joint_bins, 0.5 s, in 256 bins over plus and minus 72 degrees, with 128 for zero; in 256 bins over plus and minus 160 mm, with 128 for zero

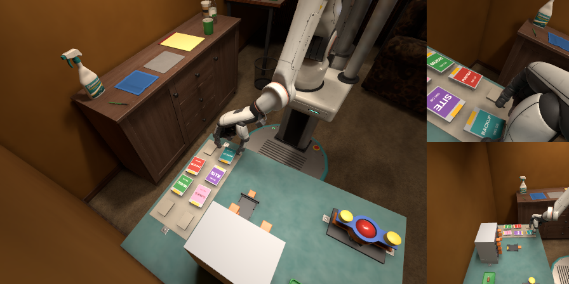R joints -3 15 137 111 -40 -12, 535 -93 55, 27 6 -96, 20 -98 0, 40, tips 21 24 176, 22 109 178, 9 62 106, -14 57 94, -30 56 84. Torso joints 522. Base. Camera 939 200 719, -46 -43 -78, -61 79 -7

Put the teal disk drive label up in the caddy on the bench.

129 128 128 127 128 128 76 128 128 128 128 128 128 128 128 128 128 128 128 128 128 128 128 128 128 128
